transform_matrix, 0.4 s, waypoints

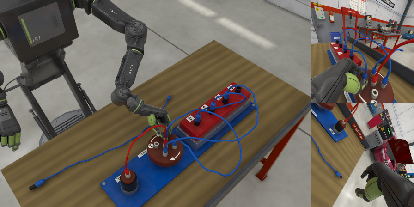R 430 -334 224, 0 -34 -94, 100 2 -1, 19, tips 15 23 124, 15 71 125, 7 44 74, -10 40 66, -21 40 59. L 694 118 127, 68 -17 -71, -34 -93 -11, 0, tips 20 -39 122, 16 -62 125, 7 -46 63, -10 -44 55, -22 -42 50. Base. Camera 1120 -314 1004, -49 44 -76, 67 75 0
right matrix: -0.021 1.000 -0.004 0.430 0.939 0.018 -0.344 -0.334 -0.344 -0.011 -0.939 0.224; gripper: 0.019; thumb: 0.015 0.023 0.124; index: 0.015 0.071 0.125; middle: 0.007 0.044 0.074; ring: -0.010 0.040 0.066; little: -0.021 0.040 0.059
left matrix: 0.643 -0.343 0.685 0.694 -0.315 -0.933 -0.171 0.118 0.698 -0.106 -0.709 0.127; gripper: 0.000; thumb: 0.020 -0.039 0.122; index: 0.016 -0.062 0.125; middle: 0.007 -0.046 0.063; ring: -0.010 -0.044 0.055; little: -0.022 -0.042 0.050
base: 0.000 0.000 0.000

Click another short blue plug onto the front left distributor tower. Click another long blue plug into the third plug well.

right matrix: -0.023 1.000 -0.007 0.432 0.939 0.019 -0.344 -0.334 -0.344 -0.015 -0.939 0.223; index: 0.015 0.070 0.125; middle: 0.006 0.044 0.074; little: -0.022 0.040 0.058
left matrix: 0.661 -0.350 0.664 0.696 -0.311 -0.933 -0.182 0.120 0.683 -0.086 -0.726 0.122; thumb: 0.021 -0.075 0.101; index: 0.025 -0.019 0.099; middle: 0.006 -0.046 0.062
